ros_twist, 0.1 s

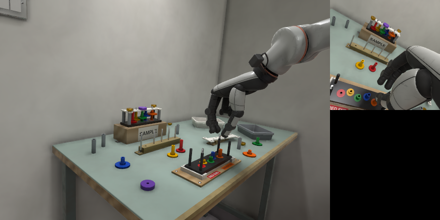R 480 245 916, 5 9 -99, 90 43 9, 18, tips 21 47 176, 33 86 178, 9 86 177, -14 57 94, -30 55 84. Base. Camera -83 515 1065, 97 -16 -17, -15 -99 7

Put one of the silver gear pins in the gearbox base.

twist: {linear: {x: 0.000, y: 0.000, z: 0.000}, angular: {x: 0.00, y: 0.00, z: 0.00}}
gripper: {position: 0.018}
thumb: {thumb_x: 0.000, thumb_y: 0.000, thumb_z: 0.000}
index: {index_x: 0.000, index_y: 0.000, index_z: 0.000}
middle: {middle_x: 0.000, middle_y: 0.000, middle_z: 0.000}
ring: {ring_x: 0.000, ring_y: 0.000, ring_z: 0.000}
little: {little_x: -0.003, little_y: 0.000, little_z: 0.011}
cmd_vel: {linear: {x: 0.000, y: 0.000}, angular: {z: 0.00}}
